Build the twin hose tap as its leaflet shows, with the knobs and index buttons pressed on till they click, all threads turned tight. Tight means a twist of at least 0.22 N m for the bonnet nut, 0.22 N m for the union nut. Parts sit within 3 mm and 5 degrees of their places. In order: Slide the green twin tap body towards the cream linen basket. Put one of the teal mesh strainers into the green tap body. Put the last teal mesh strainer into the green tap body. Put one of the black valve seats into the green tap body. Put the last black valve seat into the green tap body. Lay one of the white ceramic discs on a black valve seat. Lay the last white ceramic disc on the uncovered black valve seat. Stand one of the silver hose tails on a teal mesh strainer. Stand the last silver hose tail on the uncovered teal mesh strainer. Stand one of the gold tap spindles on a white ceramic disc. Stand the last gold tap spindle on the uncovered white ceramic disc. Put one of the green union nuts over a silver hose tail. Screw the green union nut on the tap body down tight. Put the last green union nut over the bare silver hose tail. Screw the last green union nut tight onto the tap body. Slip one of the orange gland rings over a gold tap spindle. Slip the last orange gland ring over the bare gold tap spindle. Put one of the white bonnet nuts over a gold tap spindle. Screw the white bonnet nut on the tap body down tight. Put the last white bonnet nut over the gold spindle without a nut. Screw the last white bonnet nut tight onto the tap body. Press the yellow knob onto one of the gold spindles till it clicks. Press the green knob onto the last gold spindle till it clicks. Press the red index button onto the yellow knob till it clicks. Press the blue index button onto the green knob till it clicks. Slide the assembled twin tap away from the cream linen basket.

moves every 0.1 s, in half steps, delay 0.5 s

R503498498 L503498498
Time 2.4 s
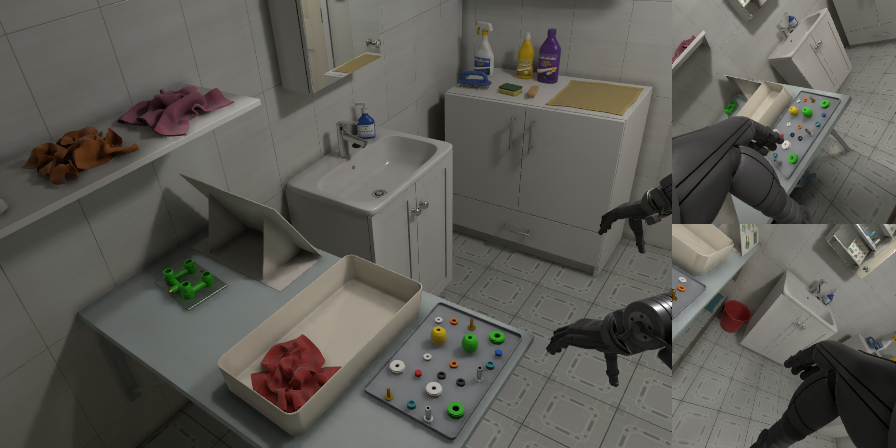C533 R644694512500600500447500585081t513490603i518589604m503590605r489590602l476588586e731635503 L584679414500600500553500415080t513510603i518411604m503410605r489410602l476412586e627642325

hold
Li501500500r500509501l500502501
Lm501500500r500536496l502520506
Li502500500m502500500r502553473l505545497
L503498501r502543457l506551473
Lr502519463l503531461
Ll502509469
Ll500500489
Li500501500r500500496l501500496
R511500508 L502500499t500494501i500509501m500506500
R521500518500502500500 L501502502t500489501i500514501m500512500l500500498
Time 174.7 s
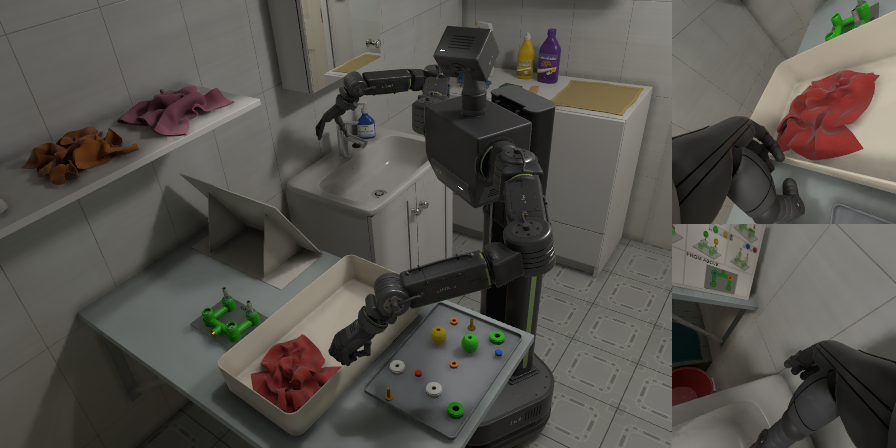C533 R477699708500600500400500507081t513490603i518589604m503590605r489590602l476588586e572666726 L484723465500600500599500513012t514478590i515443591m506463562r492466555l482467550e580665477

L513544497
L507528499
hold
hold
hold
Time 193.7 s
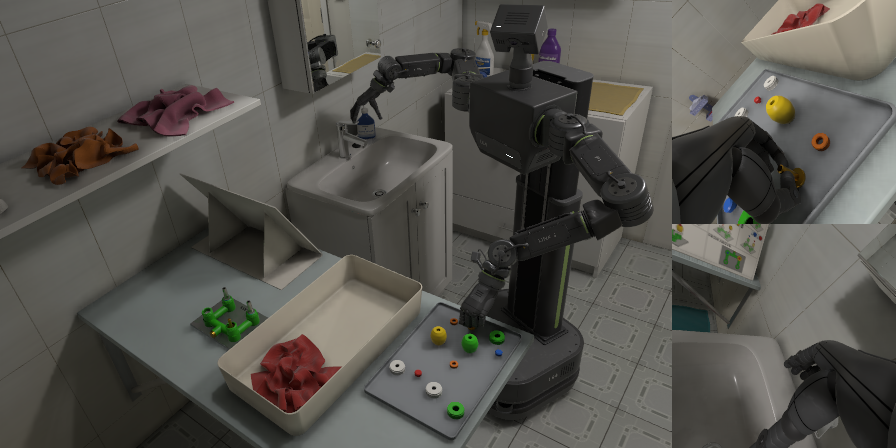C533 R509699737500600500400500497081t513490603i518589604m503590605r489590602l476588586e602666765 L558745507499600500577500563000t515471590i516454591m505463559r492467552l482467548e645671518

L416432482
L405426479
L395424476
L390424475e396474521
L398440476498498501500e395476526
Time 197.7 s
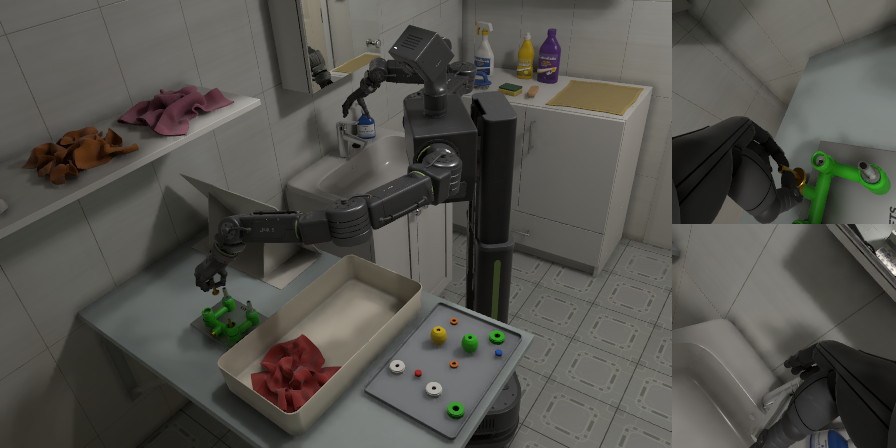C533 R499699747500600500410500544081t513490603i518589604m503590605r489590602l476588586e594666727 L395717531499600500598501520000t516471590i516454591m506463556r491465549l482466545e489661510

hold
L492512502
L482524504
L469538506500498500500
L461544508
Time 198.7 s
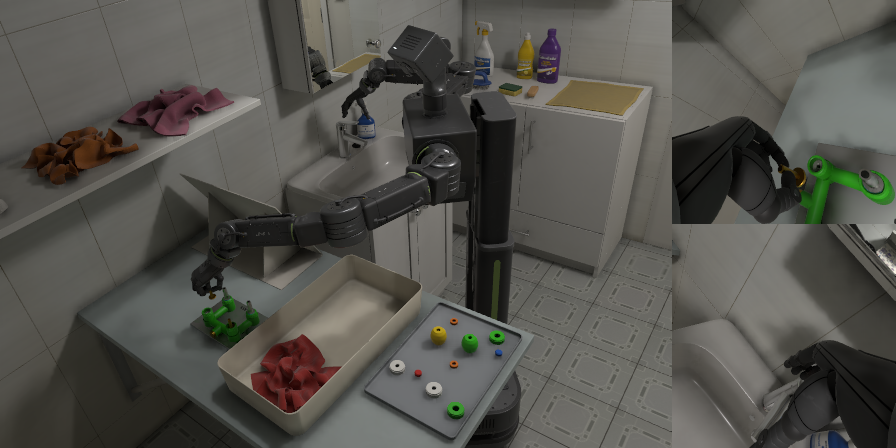C533 R499699747500600500410500544081t513490603i518589604m503590605r489590602l476588586e594666727 L391721531500600500598500521000t516471590i516454591m506463556r491465549l482466545e486664513

L498508499
hold
L503500499
hold
hold
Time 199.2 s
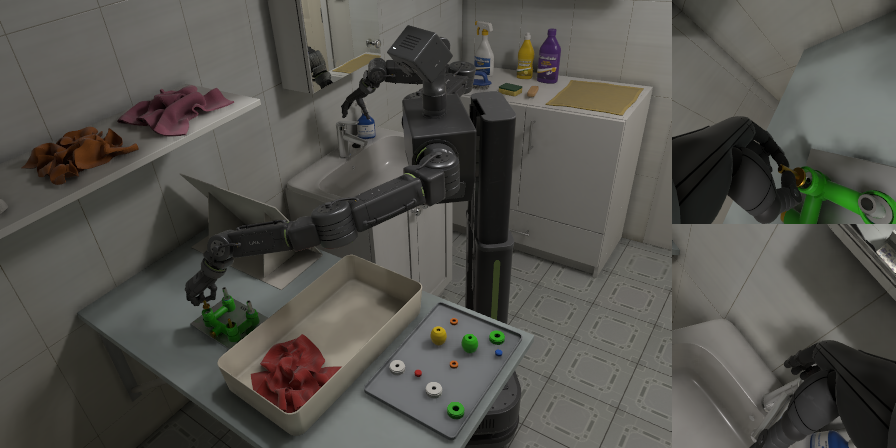C533 R499699747500600500410500544081t513490603i518589604m503590605r489590602l476588586e594666727 L385730533500600500598500521000t516471590i516454591m506463556r491465549l482466545e480670522

L501502498
L502506496t499497499
L502512496
L504516497
L503516499
L503514499
L501510498
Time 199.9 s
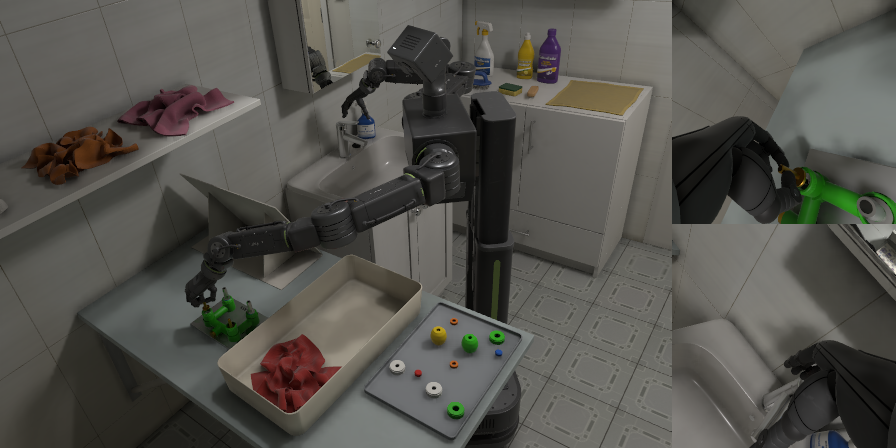C533 R499699747500600500410500544081t513490603i518589604m503590605r489590602l476588586e594666727 L385731533500600500598500521000t516471590i516454591m506463556r491465549l482466545e480671523

L503508499
hold
L503502499
hold
hold
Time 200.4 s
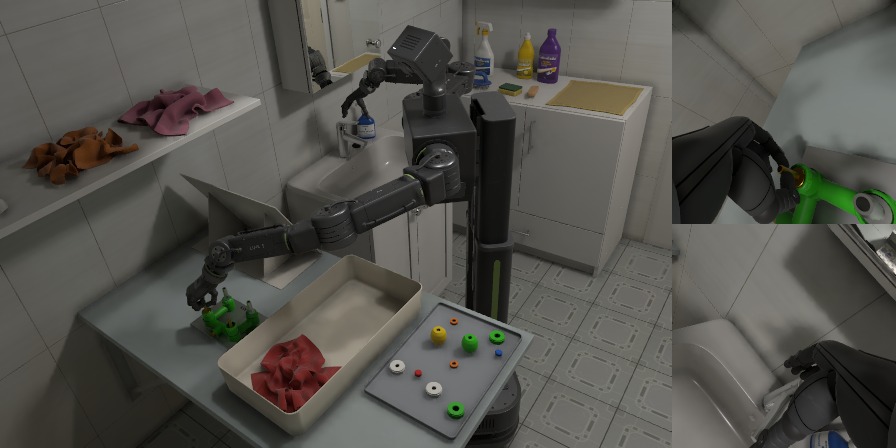C533 R499699747500600500410500544081t513490603i518589604m503590605r489590602l476588586e594666727 L385734533500600500598500521000t514471590i516454591m506463556r491465549l482466545e480673524

hold
Lt500498499i500502499
Lt500500501i500501500
Lt500501500i500499500
Lt500502500i500498500
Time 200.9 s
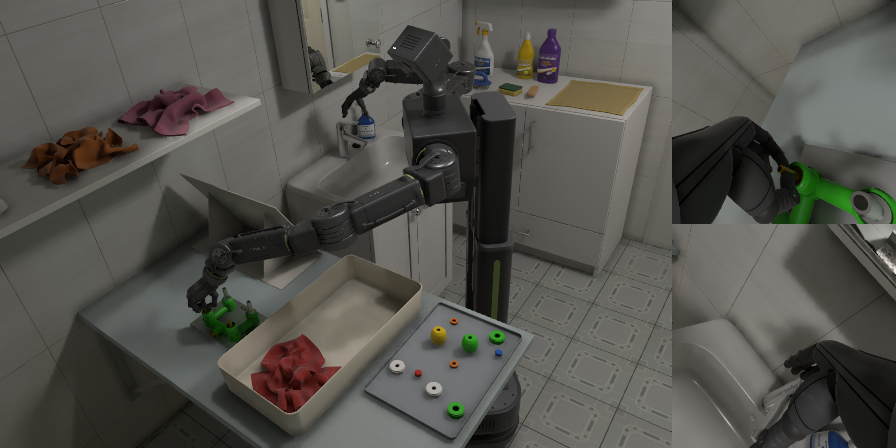C533 R499699747500600500410500544081t513490603i518589604m503590605r489590602l476588586e594666727 L385735533500600500598500521000t514471590i516454591m506463556r491465549l482466545e480673524

Lt500502500i500497500
Lt500503500i500497500
Lt500504500i499493500m500500502r500500502l500500501
Lt500502500m500500504r500502503l500502502
Lm500500505l500501503
Lr500501503l501501502
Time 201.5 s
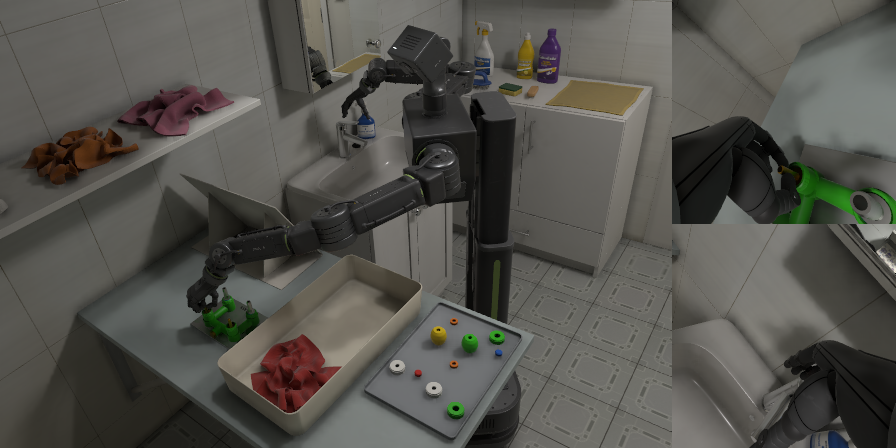C533 R499699747500600500410500544081t513490603i518589604m503590605r489590602l476588586e594666727 L385735533500600500598500521001t514472591i516453592m506463556r491465549l482466545e480674524

L503496499m500500502
L503492499m500500501l500500501
L503484499r500500502l500500502
L503478499m500500501
L503478499
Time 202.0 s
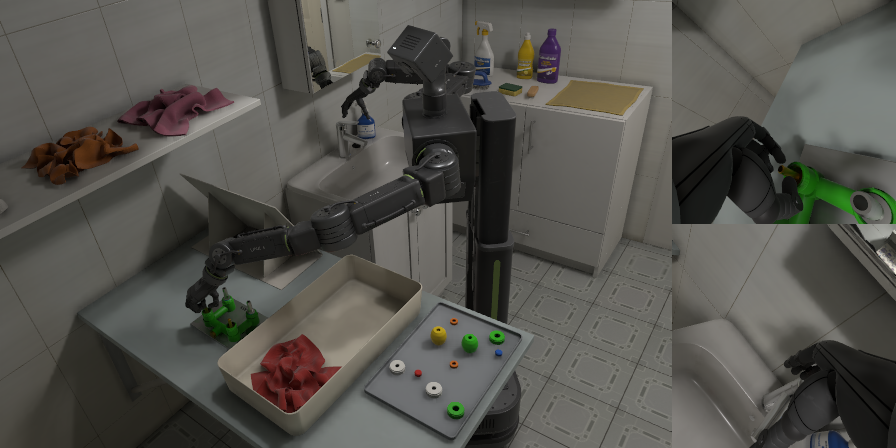C533 R499699747500600500410500544081t513490603i518589604m503590605r489590602l476588586e594666727 L385735533500600500598500521008t514476591i515446592m505464560r492467552l482467547e480674524

L503484499r500499501
hold
hold
hold
hold
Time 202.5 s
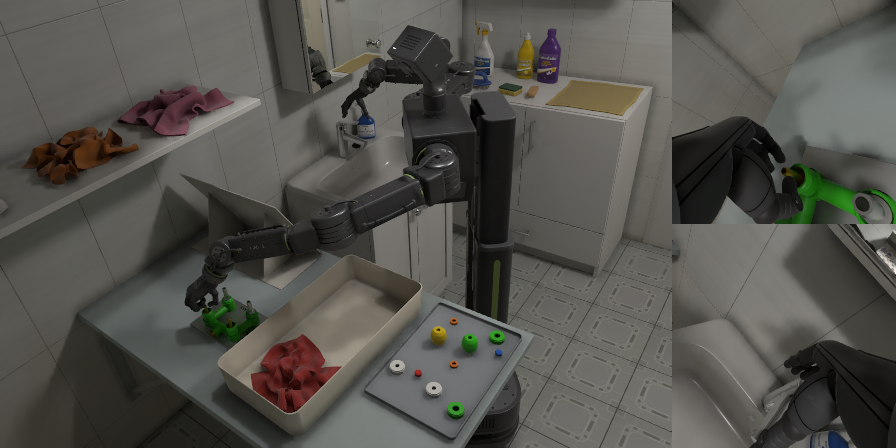C533 R499699747500600500410500544081t513490603i518589604m503590605r489590602l476588586e594666727 L385733533500600500598500521009t514476591i515445592m505464562r492467555l482467550e480673524

Lt501502503i499496505m500500503
Lt501511510i500486512m499496518
Lt500523513i502474512m498477536
Lt501529509i503473506m499456537
Lt499522503i504484502m500453523
Lt498512499i504494500m502468506
Lt498505499i503497500m501486500
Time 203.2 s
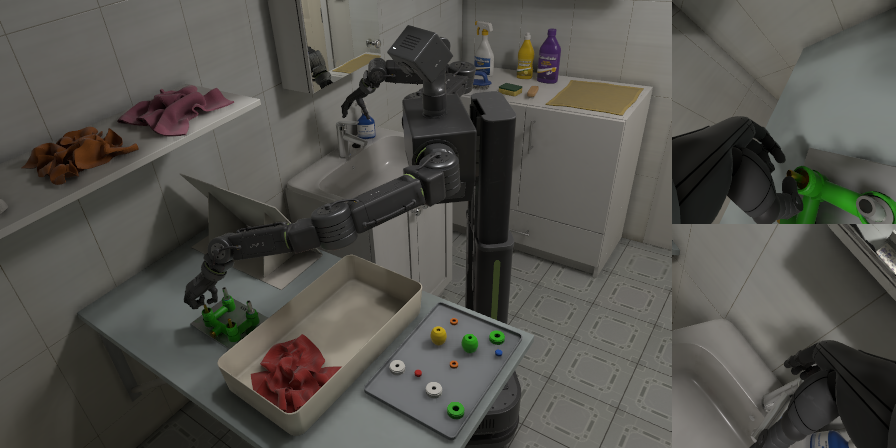C533 R499699747500600500410500544081t513490603i518589604m503590605r489590602l476588586e594666727 L385732533500600500598500521010t514476591i515444593m505464563r492466556l482467550e480672523

Lm501495499
hold
L504496497t500493501i500502501m500502500
L507488495500498500500t500489501i500507500m500509500
L514476492t500488501i500512500m500512500
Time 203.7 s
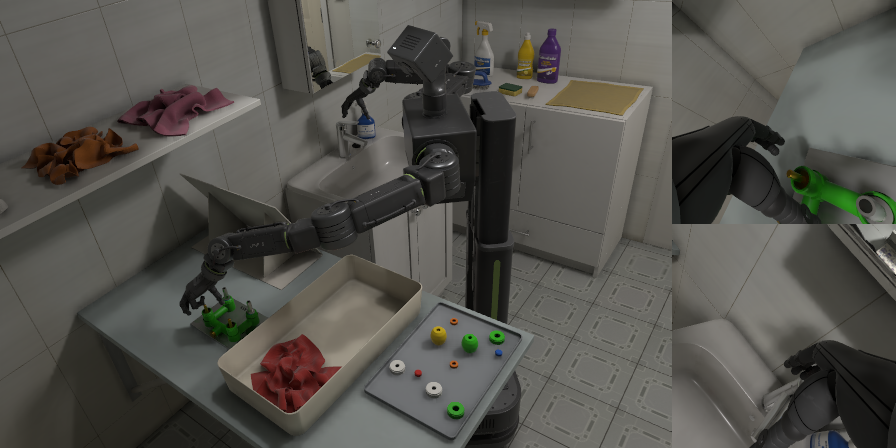C533 R499699747500600500410500544081t513490603i518589604m503590605r489590602l476588586e594666727 L385732533500600500598500521080t514508604i518413605m504415606r492466556l482467550e480672523

L525464484500496500500t500488500i500511500m500512500e521470466
L538456477500496500500t499489500i500511500m500512500e529462452
L554450468500494500500t500497500i500502500m500502500
L566446458500494500500t500494500i500504500m500504500r500500498l500499498
L579444452501492498500t500498500i500503500m500504500r500500499l501500500
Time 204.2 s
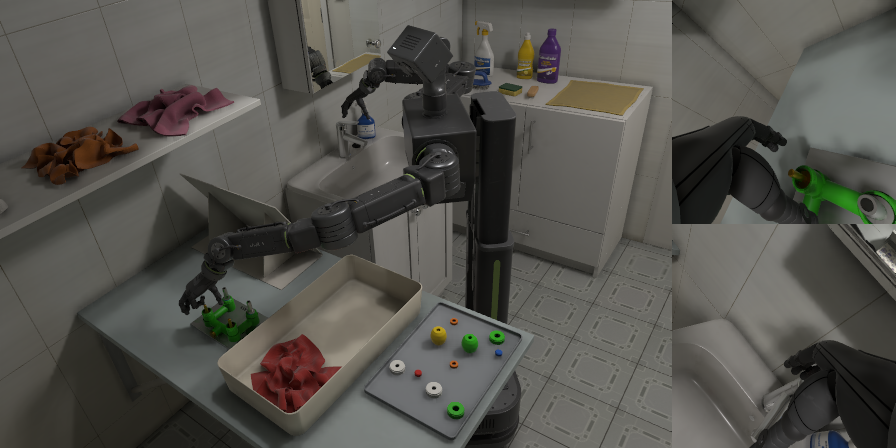C533 R499699747500600500410500544081t513490603i518589604m503590605r489590602l476588586e594666727 L385731532500600500598500522072t513502605i520418606m505417605r492466556l482467550e480671523

L586446447503492499500t500496500i500502500m500503500
L579468452t500500499i500501500m500502500r500500501l500500501
L564490462501496498500t500498500i500501500m500501500
L540504476t500501500
Lm500501500
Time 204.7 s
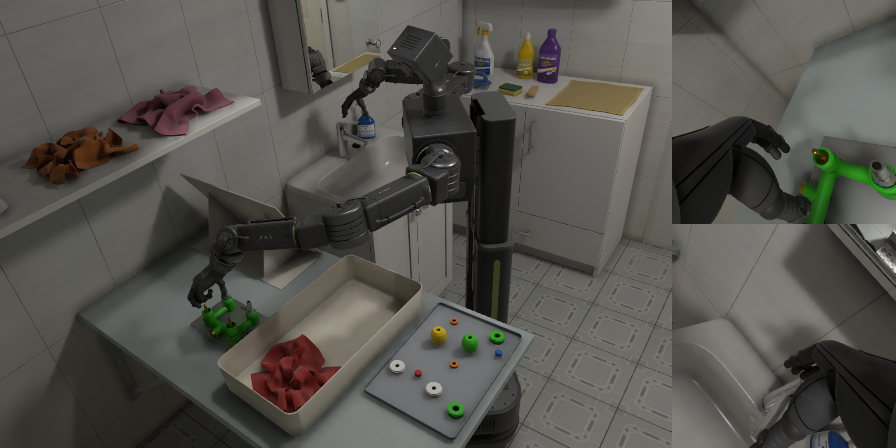C533 R499699747500600500410500544081t513490603i518589604m503590605r489590602l476588586e594666727 L394721527499600499597501525049t513490605i520429605m505428605r492466555l482467549e487664512

hold
hold
hold
hold
B499500503
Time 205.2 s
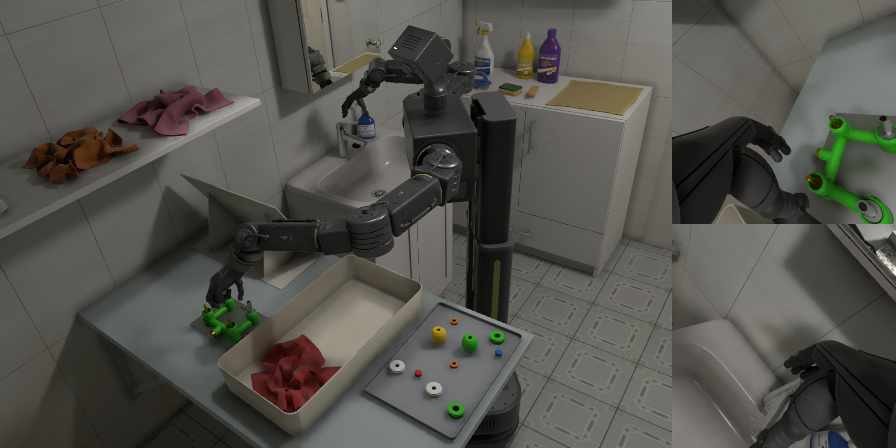C533 R499699746500600500410500544081t513490603i518589604m503590605r489590602l476588586e594666727 L407717519499600500596501529044t513489604i520432606m505431605r492466556l482467550e500661499

B495502513
B490503526
B484505540
B479506552
B476507562
B473507569
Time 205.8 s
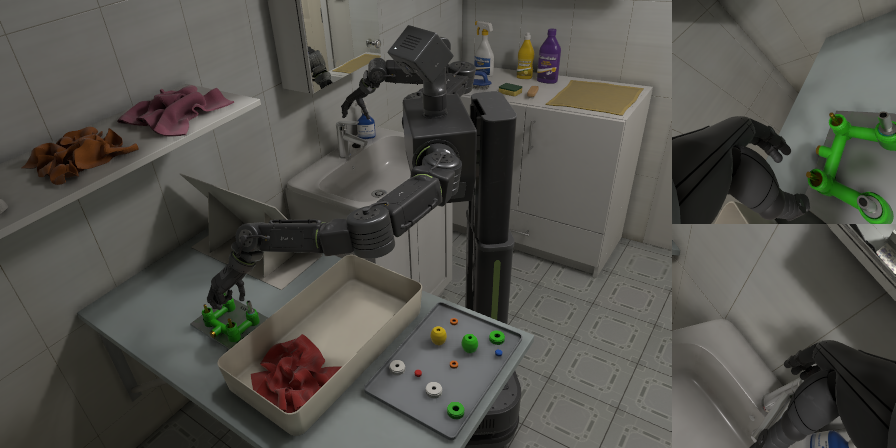C533 R498699746500600500410500544081t513490603i518589604m503590605r489590602l476588586e594666727 L408717518500600500596500529045t513489604i520432606m505432605r492466556l482467550e501661499

B471507573
B470507575
B471507575
B472507571
B475507564
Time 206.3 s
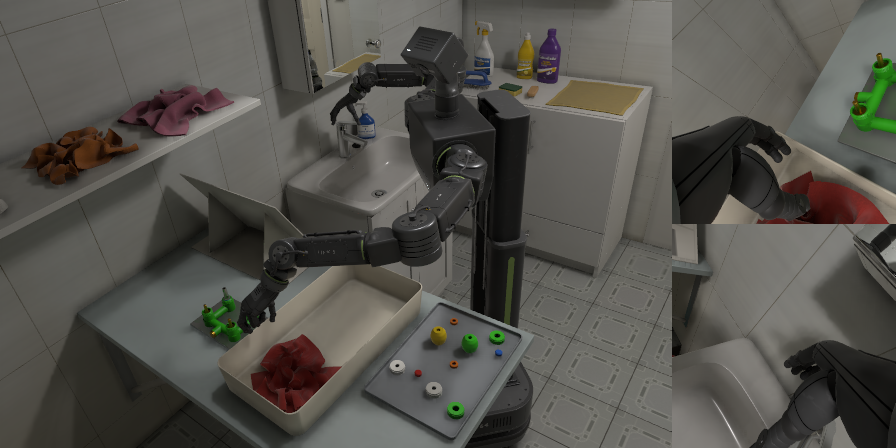C533 R487699732500600500404500529081t513490603i518589604m503590605r489590602l476588586e584666728 L434717492500600500590500544045t513489604i520432606m505432605r492466556l482467550e529661487

B479506554
L498500501500498500500 B483505543
B488504531
B493502517
hold
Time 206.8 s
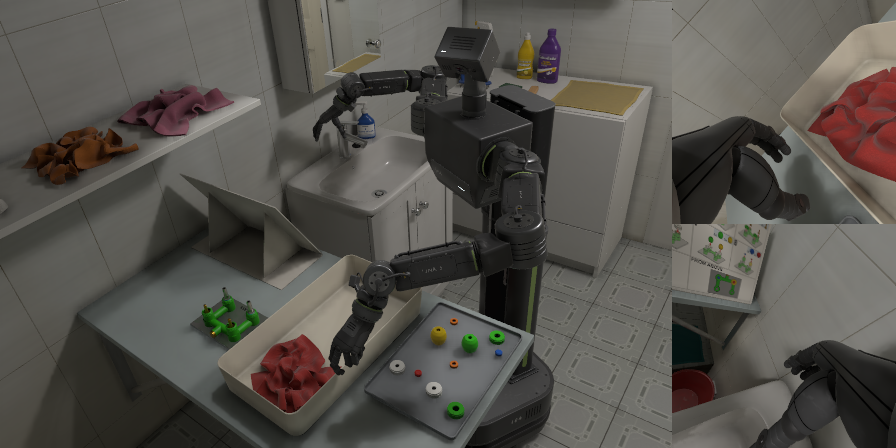C533 R473699703500600500400500502081t513490603i518589604m503590605r489590602l476588586e567666725 L487717458500600500575500567045t513489604i520432606m505432605r492466556l482467550e580661479

hold
hold
L503498501
hold
hold
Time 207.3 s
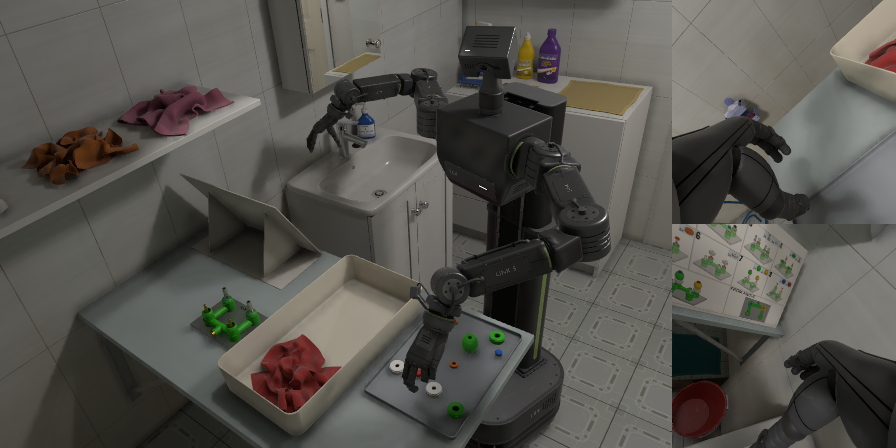C533 R470699686500600500401500488081t513490603i518589604m503590605r489590602l476588586e559666722 L518717446499600500564500577045t513489604i520432606m505432605r492466556l482467550e606661480

hold
hold
L514512501
L528528501500498500500
L547548502
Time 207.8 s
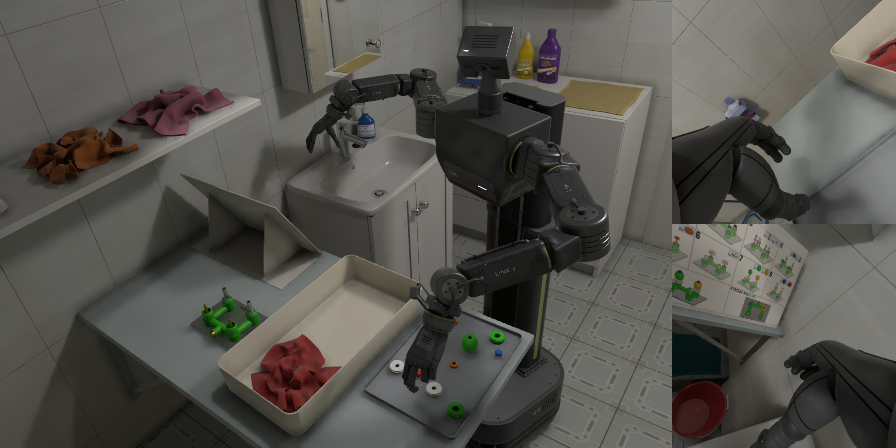C533 R469699687500600500401500488081t513490603i518589604m503590605r489590602l476588586e559666722 L518717446500600500564500577045t513489604i520432606m505432605r492466556l482467550e606661480

L560564502500496500500
L565572504500496500500
L563574503
L554566503500496500500
L545558503
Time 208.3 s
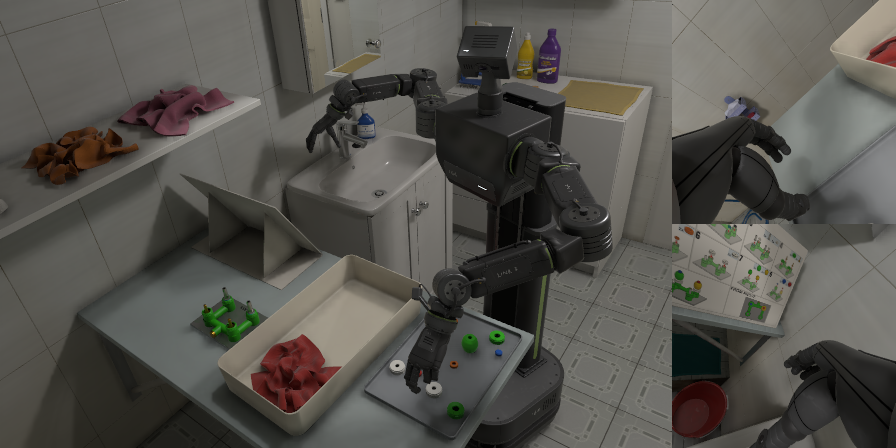C533 R469699687500600500401500488081t513490603i518589604m503590605r489590602l476588586e559666722 L520719446500600500563500577045t513489604i520432606m505432605r492466556l482467550e608662480

L533548503
L522538502
L512524501
hold
hold
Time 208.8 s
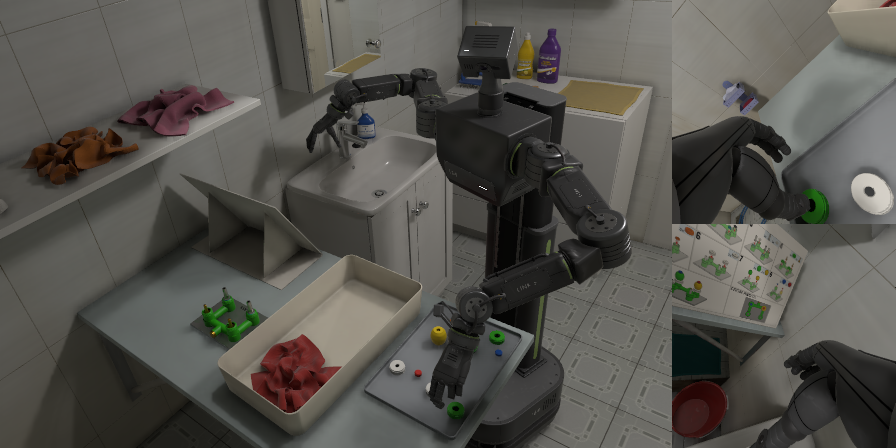C533 R469699687500600500401500488081t513490603i518589604m503590605r489590602l476588586e559666722 L532733446500600500561500579045t513489604i520432606m505432605r492466556l482467550e617667480

hold
hold
L503508501
L503518501502498499500
L503524501e486502499
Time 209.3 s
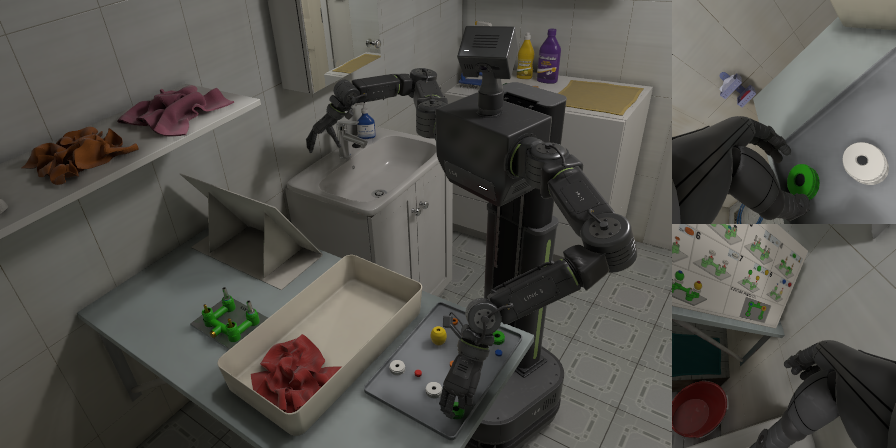C533 R469699687500600500401500488081t513490603i518589604m503590605r489590602l476588586e559666722 L536741446500600500561500579045t513489604i520432606m505432605r492466556l482467550e620670480

L501524502
L501518502
L503514501
hold
hold
hold
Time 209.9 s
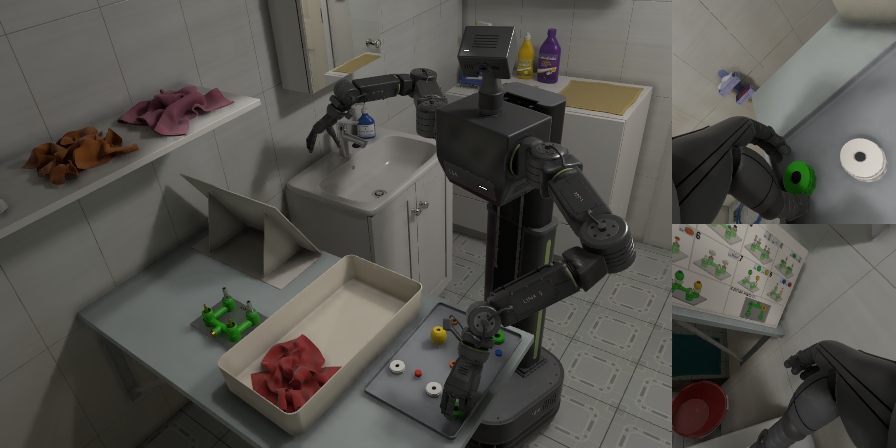C533 R469699687500600500401500488081t513490603i518589604m503590605r489590602l476588586e559666722 L536743446500600500560499580045t513489604i520432606m505432605r492466556l482467550e619670480

L501498502
hold
hold
hold
Lt500497500i500503500m500503500
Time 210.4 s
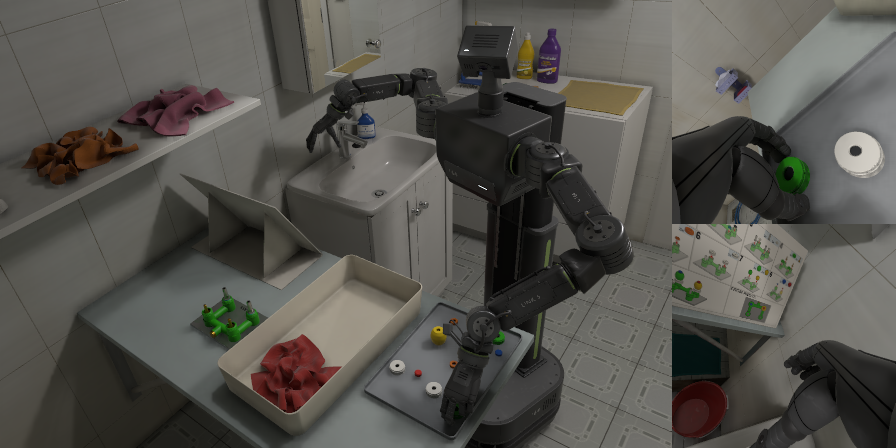C533 R469699687500600500401500488081t513490603i518589604m503590605r489590602l476588586e559666722 L536746447500600501560499580045t513489604i520432606m505432605r492466556l482467550e618671480

Lt500495500i500505500m500505500
Li500505500m500505500
Lt500496500i500505500m500505500
Lt500496500i500506500m500505500
Lt500496500i500506500m500505500
Lt500499500i500501500m500501500
Lt500494499i500502499m500502499r500500499
Lt501489498i500504499m500504499r500500497l501500498
Lt501488498i499505499
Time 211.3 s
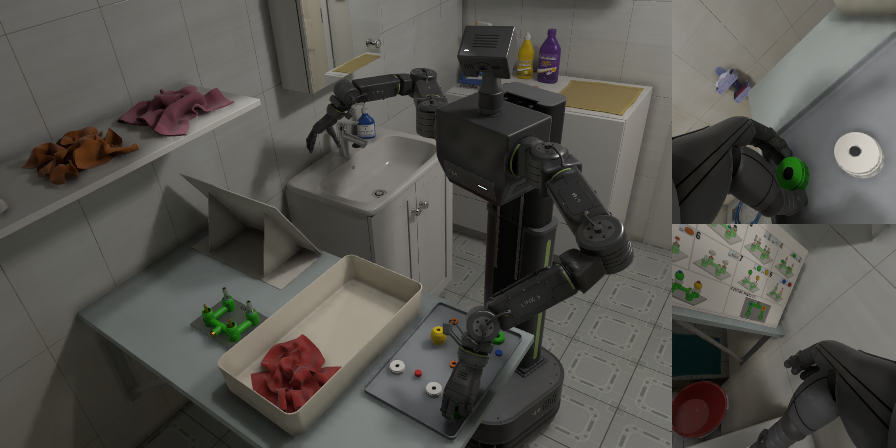C533 R469699687500600500401500488081t513490603i518589604m503590605r489590602l476588586e559666722 L536746447500600501560499580035t513485605i520437606m505437605r492466556l482467550e618671480

Lt501488498i499507499m500506498l501500498
L503488501r500500498l500500498
L503478501500498500500r500500498
L505462502498492501500r500500498l500500498
L508452502500484500500
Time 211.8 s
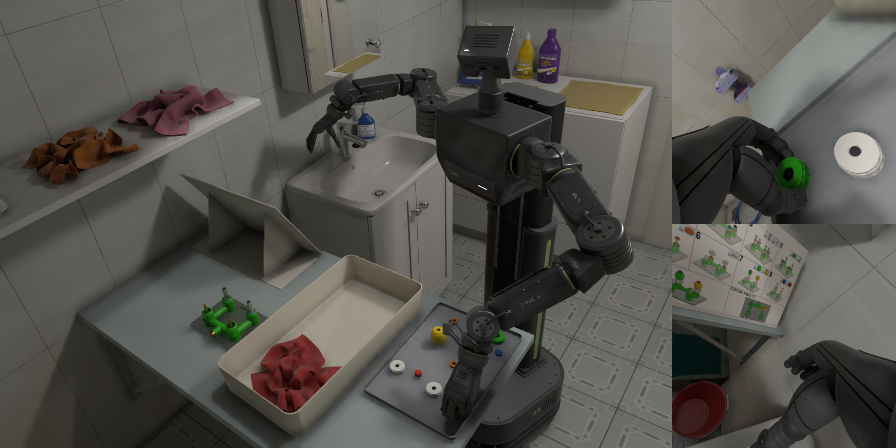C533 R469699687500600500401500488081t513490603i518589604m503590605r489590602l476588586e559666722 L536746447500600501560499580031t513483604i520439605m505440606r492466554l482467549e618671480

L511436503500478500500r500500498l501499498
L514424504500472500500
L518412504500466500500
L520402503500462500500r500499498l500500498
L520406503500462500500
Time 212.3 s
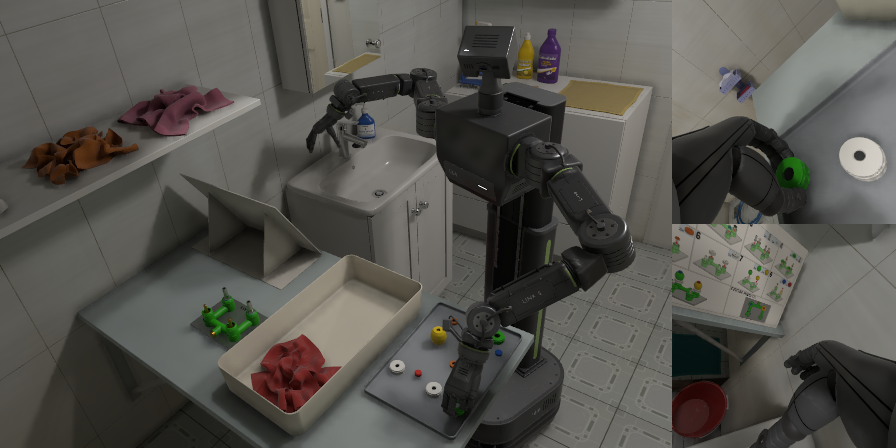C533 R469699687500600500401500488081t513490603i518589604m503590605r489590602l476588586e559666722 L537742447500600500558500581031t513483605i520440606m505440605r492466551l482467546e619670480

L518418504500468500500e505474502
L513446502500478500500
L506470503
Lr499499499l500499500
hold
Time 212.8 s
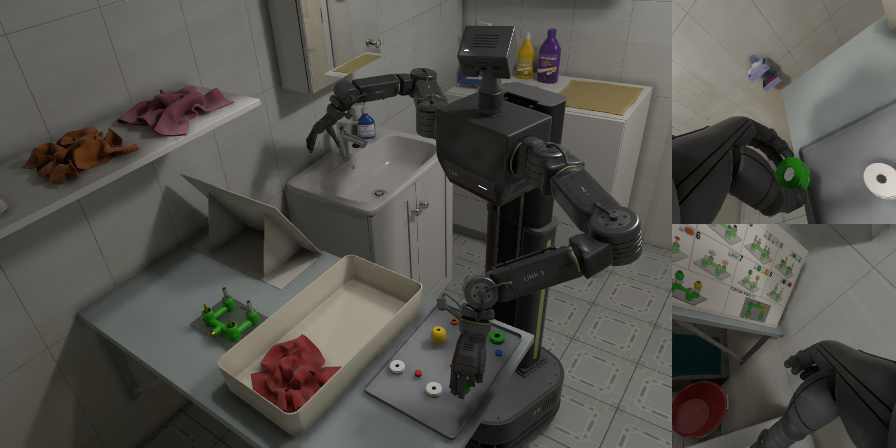C533 R469699687500600500401500488081t513490603i518589604m503590605r489590602l476588586e559666722 L540725447500600500538500592031t513483605i520440606m505440605r492466548l482466544e622666481

hold
hold
B502500494
B505499484
B509498471
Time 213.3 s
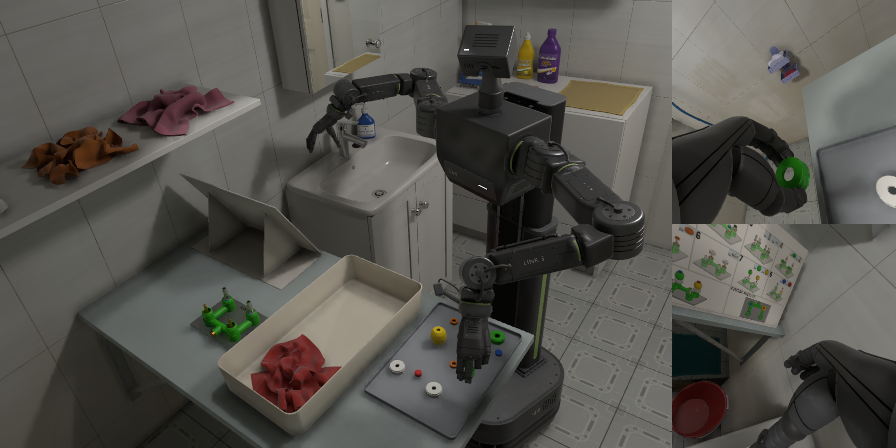C533 R469699687500600500401500488081t513490603i518589604m503590605r489590602l476588586e559666722 L541717448500600500526500596031t513483605i520440606m505440605r491465547l482465543e623663481

B512497460
L498500501 B515497450
L500500500 B518496442
B521495434
B522494428
B523494423
